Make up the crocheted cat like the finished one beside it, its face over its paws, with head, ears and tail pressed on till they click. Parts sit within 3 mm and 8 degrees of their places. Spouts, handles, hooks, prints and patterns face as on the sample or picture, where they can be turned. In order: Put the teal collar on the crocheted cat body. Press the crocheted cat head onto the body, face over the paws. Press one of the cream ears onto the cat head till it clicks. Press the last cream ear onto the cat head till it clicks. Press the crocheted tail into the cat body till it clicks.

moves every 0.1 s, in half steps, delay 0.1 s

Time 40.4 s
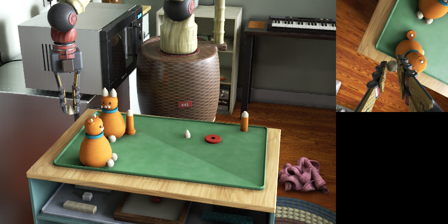C525 R425650590500600500597500526021e475539674

R559494488500554500500
R542494491500544500500
R525498494500526498500
hold
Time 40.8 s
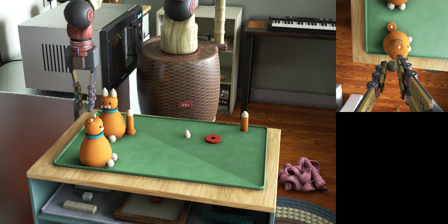C525 R437647587499600500599501488021e481536674

R502502498
hold
R504502501
R510510502
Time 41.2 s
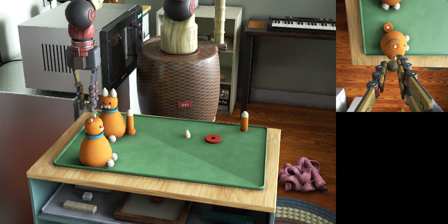C525 R438647587500600500599500484021e482536673

R516520503500502500500
R516528503
R512528502500502500500
R506524501
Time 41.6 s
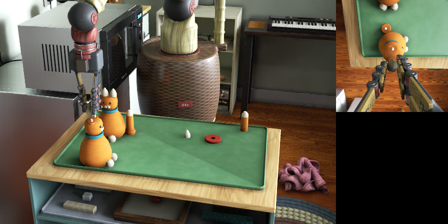C525 R440651588500600500599500483021e482537673

R504520501
R502518498
R504516499
hold
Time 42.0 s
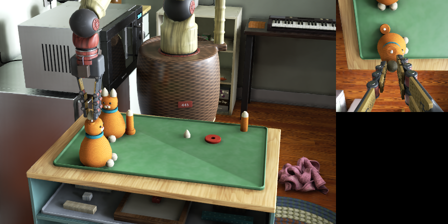C525 R440655588500600500598500483021e482538672

hold
R502502498
hold
hold
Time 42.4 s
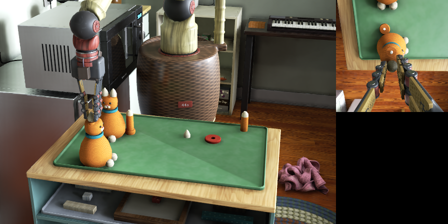C525 R440656588500600500598500483021e482538672

R502506498
R504510501
R504514501
R504516501
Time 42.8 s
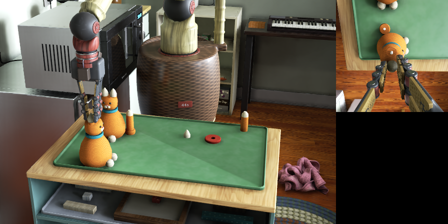C525 R440657588500600500598500483021e482539672

R504522503
R506526503
hold
hold
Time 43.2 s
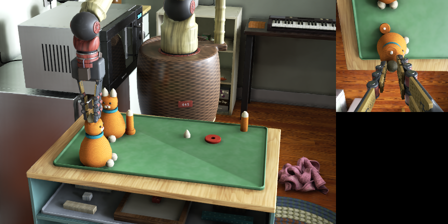C525 R440657588500600499598500483021e482539672

hold
R506532503
R505536505
hold
hold
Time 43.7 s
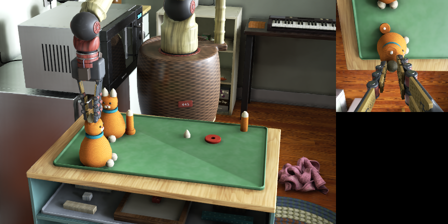C525 R440657588500600499598500483021e481539671

hold
R507542505
R507546507
hold
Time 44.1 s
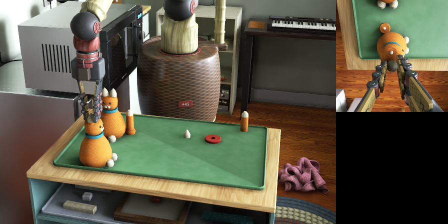C525 R440657588500600499598500483021e481540671

hold
hold
R509550508
R509554510
R509556510
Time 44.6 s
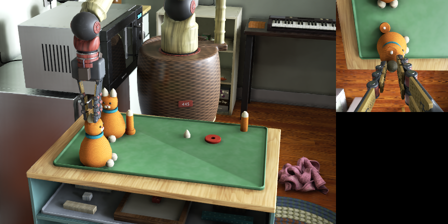C525 R440657588500600498598500483021e481540671

hold
hold
R507536505504502499500
R506518503
R504506501504500499500
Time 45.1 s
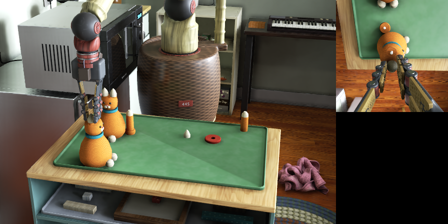C525 R440657588499600498598500482021e481540671

R504498501
R504496501
hold
hold
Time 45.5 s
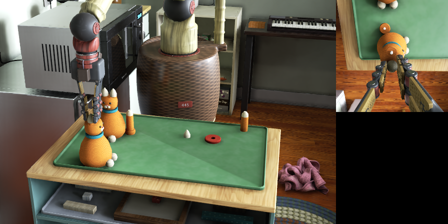C525 R440657588500600500598500482021e482539672

R504498501500500500519
R504500501
R504502501
hold
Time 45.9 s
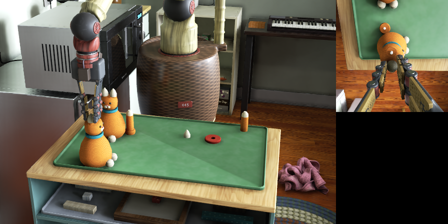C525 R440657588500600499598500482021e482538672

hold
hold
hold
hold
